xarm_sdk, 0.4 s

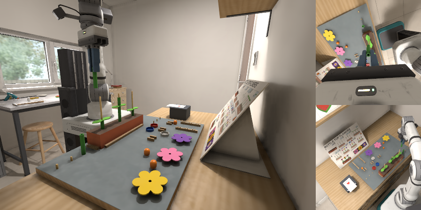R 349 -292 296, 0 0 -100, -96 28 0, 11. Camera 748 -665 281, -39 90 -21, 91 40 2
arm.set_servo_cartesian([349.1, -291.5, 296.2, -179.9, -0.1, -106.2])
arm.set_gripper_position(88)

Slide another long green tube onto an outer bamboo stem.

arm.set_servo_cartesian([349.3, -276.0, 301.3, -180.1, 0.1, -106.2])
arm.set_gripper_position(51)
